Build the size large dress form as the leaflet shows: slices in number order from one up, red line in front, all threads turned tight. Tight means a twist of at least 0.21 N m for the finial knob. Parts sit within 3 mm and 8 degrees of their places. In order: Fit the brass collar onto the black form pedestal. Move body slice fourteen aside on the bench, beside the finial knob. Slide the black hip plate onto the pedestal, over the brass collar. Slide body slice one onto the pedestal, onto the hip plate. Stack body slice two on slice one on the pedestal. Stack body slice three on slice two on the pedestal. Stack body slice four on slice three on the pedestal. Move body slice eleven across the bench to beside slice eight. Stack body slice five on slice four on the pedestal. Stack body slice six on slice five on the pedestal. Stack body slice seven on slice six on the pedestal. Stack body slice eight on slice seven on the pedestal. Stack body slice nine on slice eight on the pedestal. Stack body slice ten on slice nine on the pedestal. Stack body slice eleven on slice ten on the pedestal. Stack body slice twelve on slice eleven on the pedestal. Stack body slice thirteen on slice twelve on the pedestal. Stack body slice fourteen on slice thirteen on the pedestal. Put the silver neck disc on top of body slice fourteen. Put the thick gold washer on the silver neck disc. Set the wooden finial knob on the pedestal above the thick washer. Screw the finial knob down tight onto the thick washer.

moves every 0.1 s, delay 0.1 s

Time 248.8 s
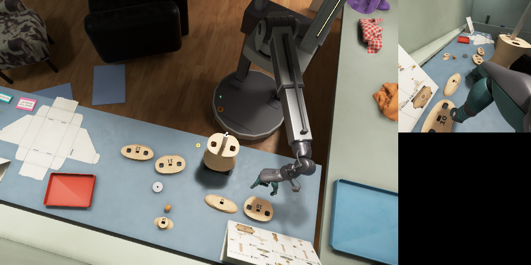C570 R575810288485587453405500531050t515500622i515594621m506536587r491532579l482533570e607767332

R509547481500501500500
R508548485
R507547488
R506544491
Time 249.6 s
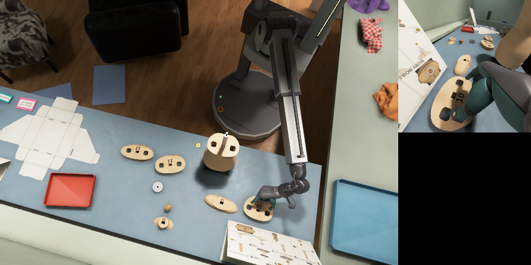C570 R581846277484587453405500532050t515500622i515594621m506536587r491532579l482533570e613799319

R499502500
hold
hold
R498505498
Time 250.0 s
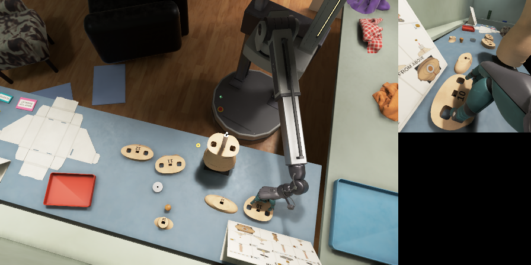C570 R581848276484587453405500532050t515500622i515594621m506536587r491532579l482533570e613801319

R496511496
R495516494500499500500
R495518493
R496515493
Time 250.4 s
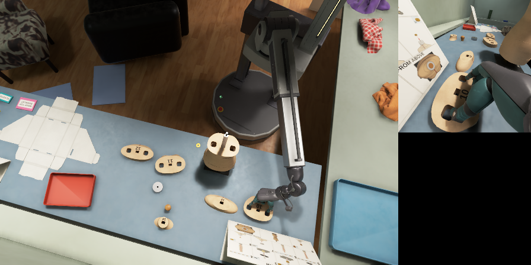C570 R580853274484587453405500532050t516500622i515594621m506536587r491532579l482533570e612804317

R497512495500499499500i500498500
R497510495t499505500i500495501
R498508496t499508499i500492501
R498506497t499511500i500493501
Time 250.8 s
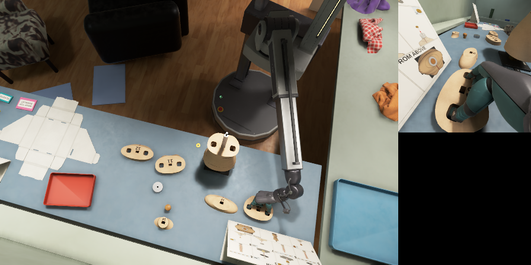C570 R579857272485587453405500531047t516502622i515591622m506536587r491532579l482533570e611809315

Rt499511500i500497501
R499506498499500500500t499515500i500488501m500500499r500499498l501499499
Rt500526497i501475500m501498496r500499496l501499497
Rt501536493i502464497l502499496
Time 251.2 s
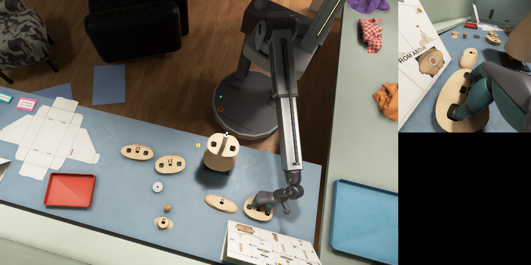C570 R579858272484587453405500531042t516505622i515588622m506536586r491532579l482532570e611809314

Ri503465497m500498496r501499496
R499506498m500498496r501499496l502500496
Rm500498496r500499496l501499496
R499505498t502536493m500499496r500499496
R499500498m500499496r500499496l500499496
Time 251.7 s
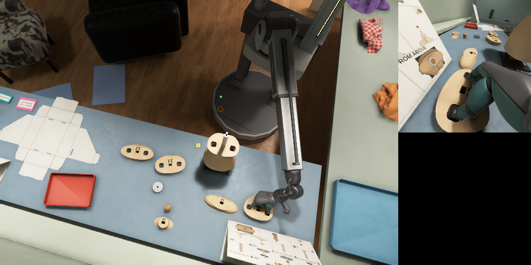C570 R579858272485587453405500531039t516506622i516586623m507533580r492531574l484531564e611809314

R499492498m500499496r500499496l501500496
R498477500m500499496r500499496
R497464503m500499496r500499496l500500497
R492456509r500499496
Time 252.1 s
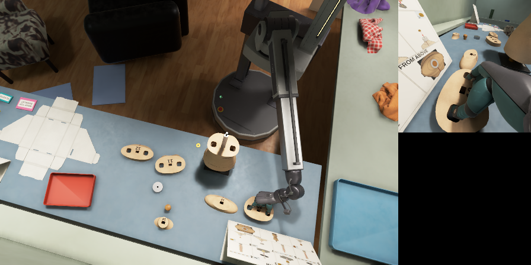C570 R579853271485587453405500531038t515506622i516585623m507532575r492529570l484531559e611805314

R487452516m500500497r500500496
R483450520501499500500r500500496
R482451522
R482452521t504536493m500501498r500500497
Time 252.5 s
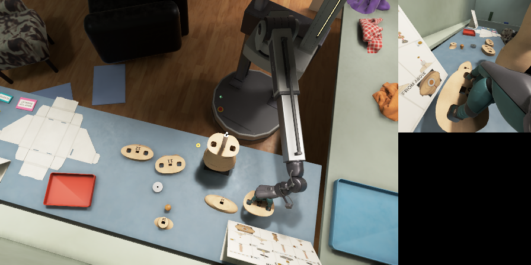C570 R574833277485587453405500530038t515506622i516585623m507531572r492529566l483531557e606788321

R482452521500499500500
R482452521501499500500
R484452520
R484450519501500500500
